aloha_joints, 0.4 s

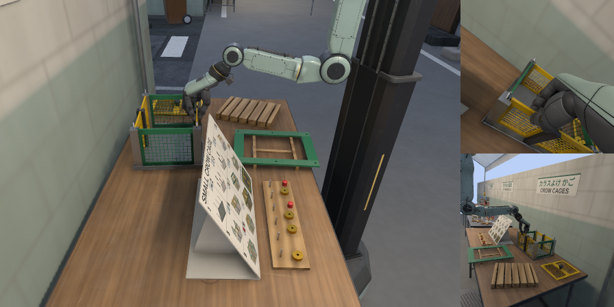R joints 22 -5 105 6 -60 -9, 533 -142 178, 5 -1 -100, 97 -24 5, 0, tips 19 44 148, 29 62 150, 8 64 149, -13 51 67. Torso joints 835. Base. Camera 722 952 737, -24 -80 -55, -96 27 3
[0.383, -0.091, 1.833, 0.101, -1.055, -0.161, 0.00, 0.019, 0.044, 0.148, 0.029, 0.062, 0.150, 0.008, 0.064, 0.149, -0.013, 0.051, 0.067, 0.835, 0.000, 0.000, 0.000]

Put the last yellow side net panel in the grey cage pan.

[0.382, -0.095, 1.803, 0.100, -1.019, -0.163, 0.00, 0.021, 0.057, 0.144, 0.028, 0.055, 0.147, 0.007, 0.059, 0.147, -0.013, 0.050, 0.068, 0.835, 0.000, 0.000, 0.000]
